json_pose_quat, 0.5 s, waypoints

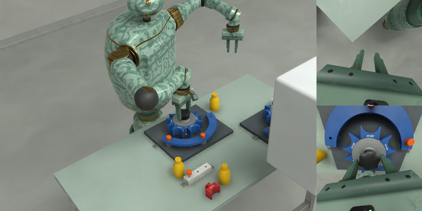R 313 -147 96, -1 1 -100, -16 -99 0, 63. L 336 404 150, 0 -1 -100, -97 -24 0, 30. Base. Camera 1029 -1441 1244, -44 67 -59, 86 50 -8
{"right": {"position": [0.313, -0.147, 0.096], "rotation": [0.002, -0.997, 0.080, 0.004], "gripper": 0.063}, "left": {"position": [0.336, 0.404, 0.150], "rotation": [0.005, 0.787, -0.617, 0.005], "gripper": 0.030}, "base": [0.000, 0.000, 0.000]}

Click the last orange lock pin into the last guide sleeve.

{"right": {"position": [0.333, -0.184, 0.143], "rotation": [0.004, -0.997, 0.080, 0.003], "gripper": 0.036}}
